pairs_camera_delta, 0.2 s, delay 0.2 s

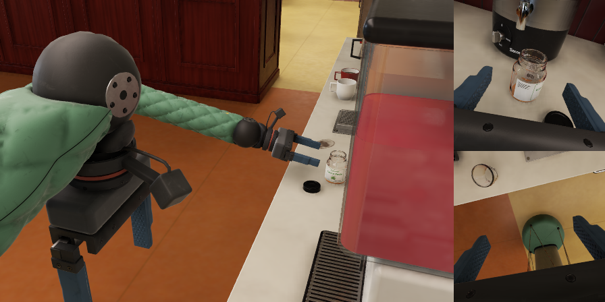R -117 127 502, 0 88 48, -32 45 -83, 110. L 255 7 1367, 96 29 -5, -19 47 -86, 94. Camera 738, 0 -88 -48

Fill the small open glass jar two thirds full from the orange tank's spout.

R: position x=+1 y=+0 z=+1 rotation rx=+0.0 ry=+0.0 rz=-0.1 | L: position x=+50 y=+34 z=+6 rotation rx=+0.0 ry=+0.0 rz=-0.2
